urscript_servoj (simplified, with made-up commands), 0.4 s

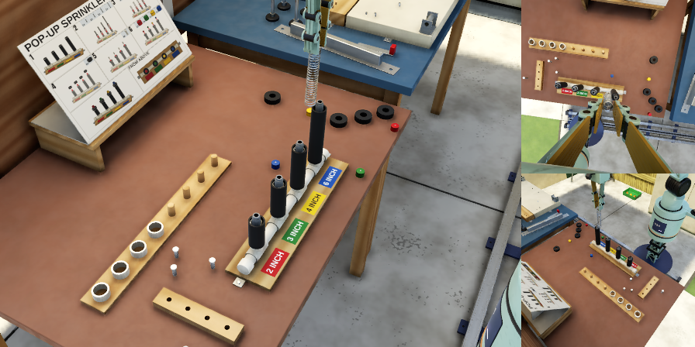R joints 19 20 104 1 56 -20, 678 -222 430, 1 1 -100, 0 -100 -1, 26. Torso joints 165. Camera 251 834 1109, 34 -64 -69, -88 -47 0
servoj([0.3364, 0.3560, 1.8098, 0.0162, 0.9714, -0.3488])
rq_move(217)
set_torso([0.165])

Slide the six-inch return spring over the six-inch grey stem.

servoj([0.3784, 0.3645, 1.8058, -0.0049, 0.9699, -0.3788])
rq_move(222)
